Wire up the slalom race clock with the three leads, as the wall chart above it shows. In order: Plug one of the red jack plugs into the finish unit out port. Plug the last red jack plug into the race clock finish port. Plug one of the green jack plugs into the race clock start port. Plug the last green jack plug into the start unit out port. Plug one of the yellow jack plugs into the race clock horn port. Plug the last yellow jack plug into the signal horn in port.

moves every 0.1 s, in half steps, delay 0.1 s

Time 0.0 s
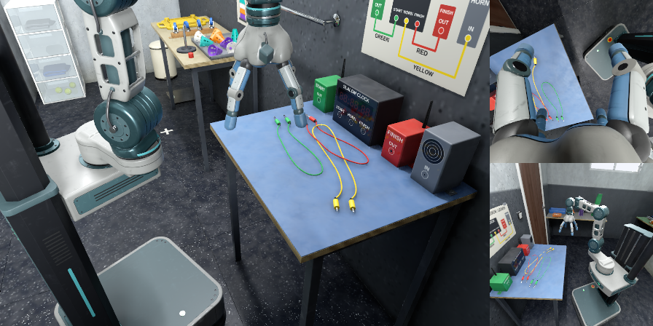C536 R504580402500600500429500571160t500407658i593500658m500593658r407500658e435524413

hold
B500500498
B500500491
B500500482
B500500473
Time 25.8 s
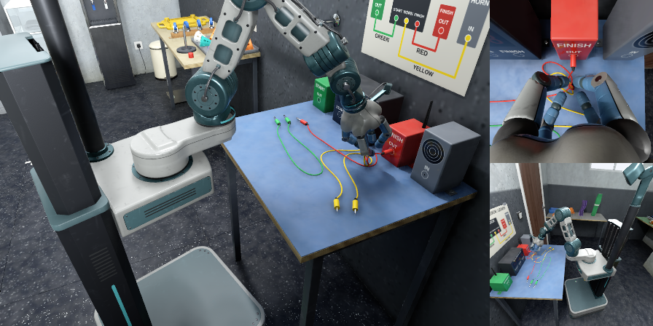C536 R581636450546586522474537411031t500476658i522500658m500526658r473500658e501530442

R470504550510460498500
R464506564512450496500
R462506570512444494500
R460506572514442494500
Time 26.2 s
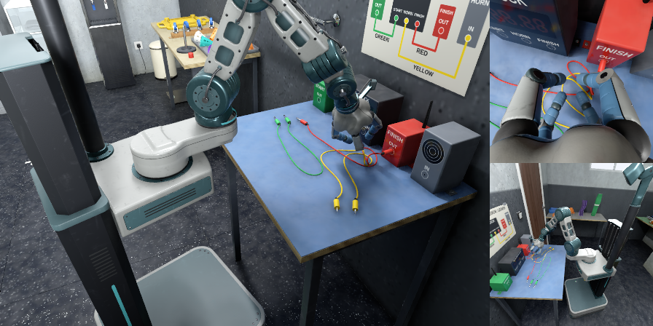C536 R574637464538582542506543410034t500473658i526500658m500526658r473500658e503531439

R460508572514442496500
R460506572514442496500
R460506574514442496500
R460506574514442496500
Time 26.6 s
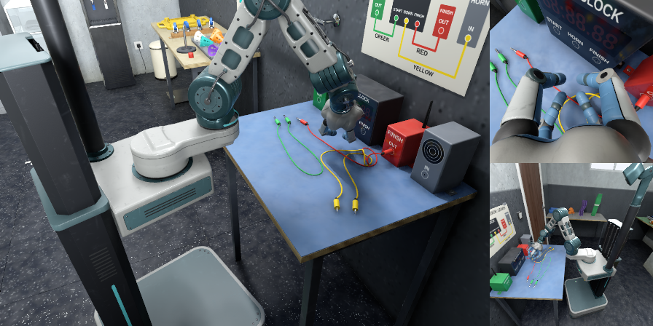C536 R566638478521577560540549423034t500473658i526500658m500526658r473500658e509533436

R462506574514444496500
R462506574514444496500
R462506576514442496500
R462506574514444496500
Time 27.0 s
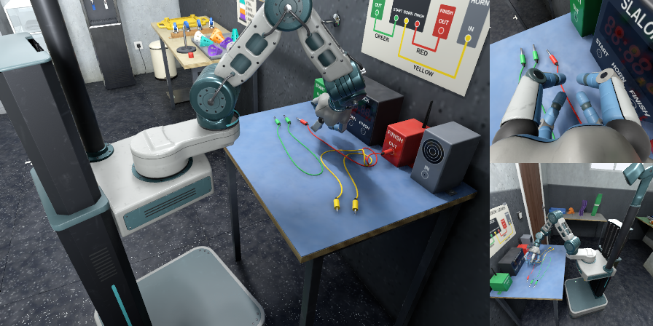C536 R557639494495571570569554451034t500473658i526500658m500526658r473500658e519540438

R464506568514448496500
R470506558512458496500
R478504542508470498500
R486502526504480500500
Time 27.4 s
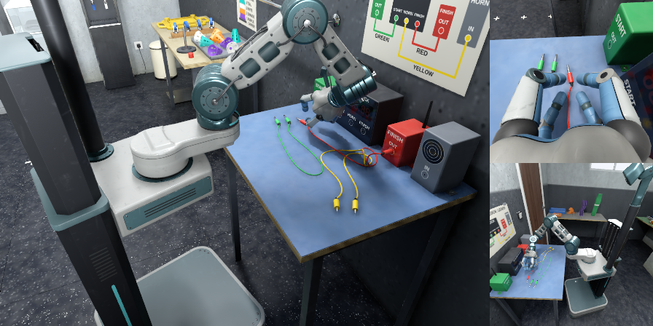C536 R550640508472565570582554483034t500473658i526500658m500526658r473500658e528549444

R496500510502492500500
hold
hold
hold
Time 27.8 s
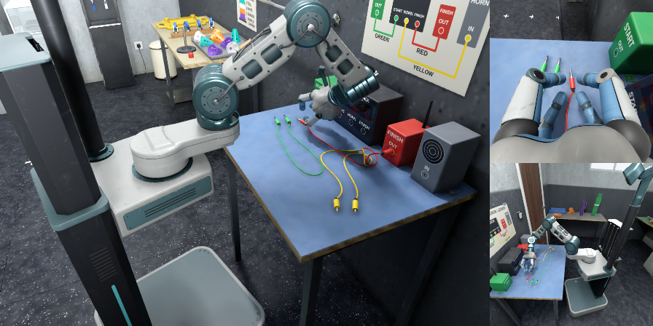C536 R549640510468564569583554488034t500473658i526500658m500526658r473500658e530551447

R494510516500494500500
R488518532500486500500
R486526540500484500500
R488528536500486500500
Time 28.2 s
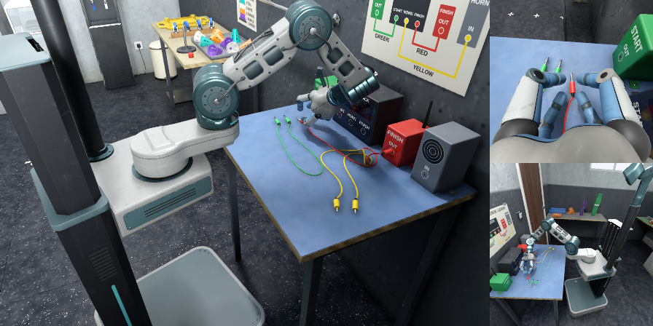C536 R547643515463564567584554494034t500473658i526500658m500526658r473500658e531554449

R492528522500490500500
R496526510
R500520502
R500514500
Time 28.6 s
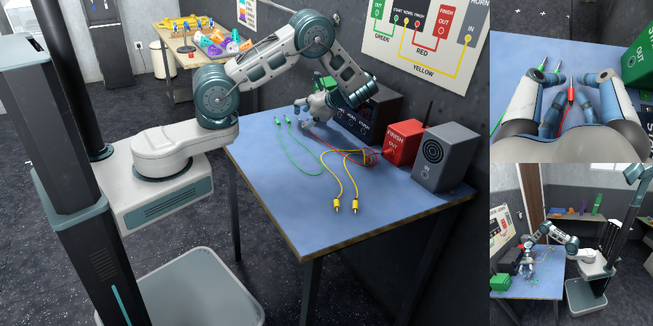C536 R546649519459564565584555499034t500473658i526500658m500526658r473500658e534560454

R500508500
hold
hold
R502504500t500506500i494500500m500495500r505500500
R502506500
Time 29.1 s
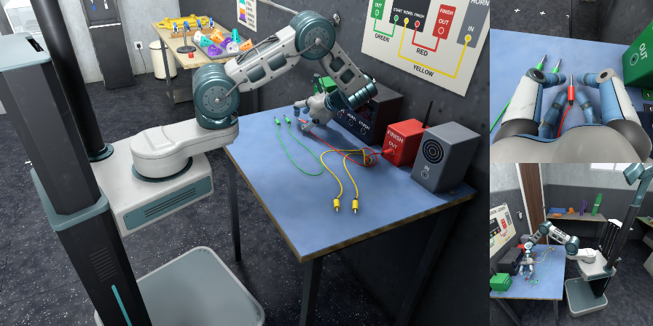C536 R546650519459564565584554499033t500473658i526500658m500526657r474500657e534561454

R500506500t500506499i494500499m500495500
R500506500t500506499i494500499m500495500r504500500
R500506500t500505499i494500499m500501500r499500500
R500506502t500504500i495500500
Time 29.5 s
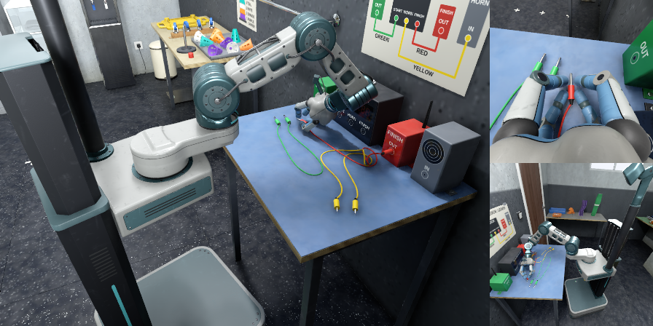C536 R546651518459564565584554499019t500481657i519500657m500520657r480500657e535562454

R500508502500500500500t500504500i496500500
Rt500504501i496500501r498500501
Rt500504500i495500500
Rt500505500i495500500
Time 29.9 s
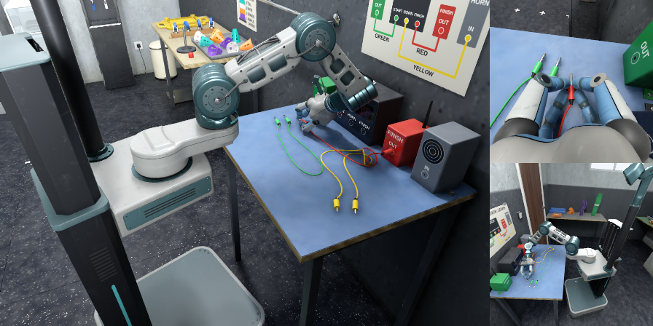C536 R546651519459564565584554499014t500486658i514500658m500520656r480500656e535562454

Rt500505500i494500500
Rt500505500i494500500
Ri496500499r498500501
Rt500501498i497500497m500500501r500500501
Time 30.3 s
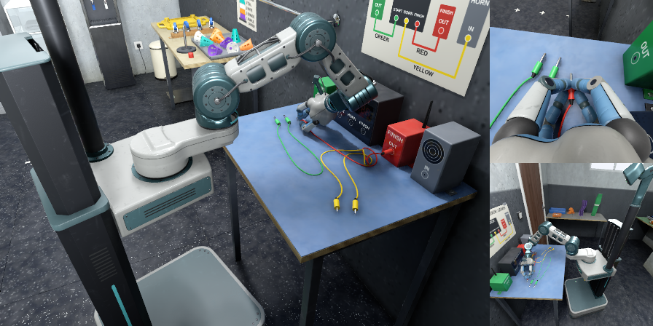C536 R546651519459564565584554499011t500490659i511500659m500520656r480500656e535562454

Rt500499499i500500498m500499501r501500501
Rt500496499i503500498m500498501r502500501
Rt500495500i505500499m500497501r503500501
Rr503500501
R498508502t500497500m500497500r504500500
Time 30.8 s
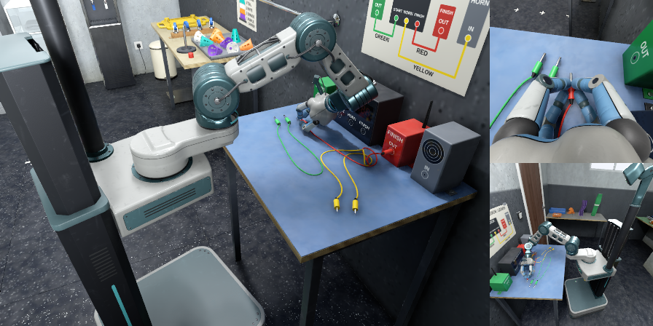C536 R546651518459564565584554499014t500486658i513500657m500519658r481500657e535562454

Rm500496500
Rm500496499r505500499
R498510504m500495499
hold
R498508504m500495498r506500499
R498500504r506500498
R496486504m500494498
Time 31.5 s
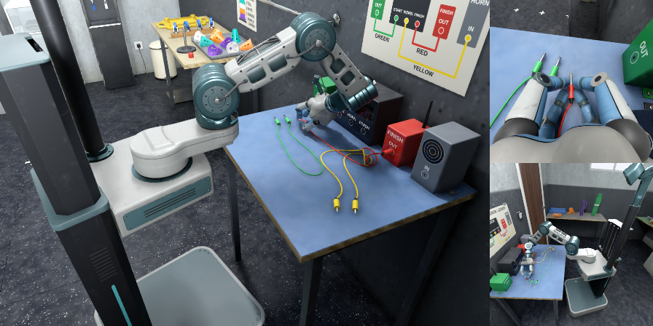C536 R546651518460564565584554499016t500483658i516500657m500519659r481500659e535561454

R494470502m500493497r507500497
R496458498r508500497
R496458496m500492496r508500496
R498466498m500491496r509500496
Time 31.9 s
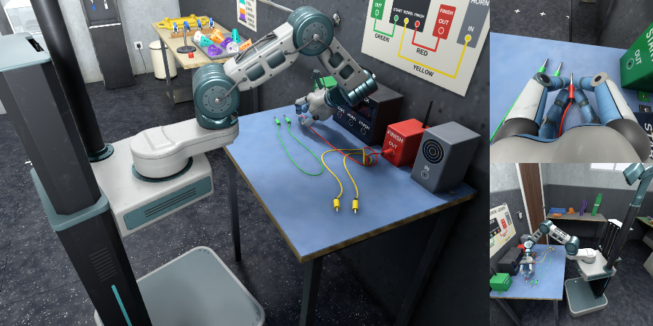C536 R545645519460564565584554499017t500483658i516500657m500519659r481500659e533558454

R500482498
Rm500491495r509500495
R500500500m500490495r510500495
hold
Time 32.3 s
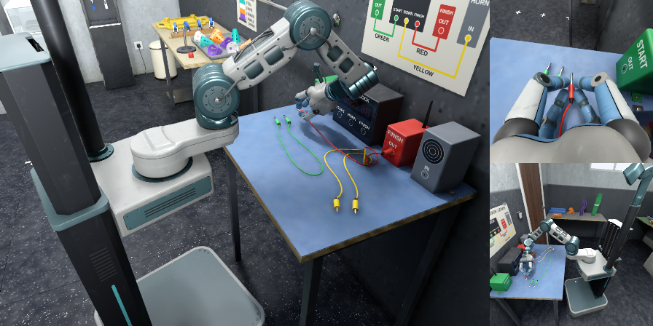C536 R545641518459564565584554498017t500483658i516500657m500519658r481500659e531555453

Rm500490495
Rm500489495r511500495
R502500494500508500500
R506500486500518500500r512500494
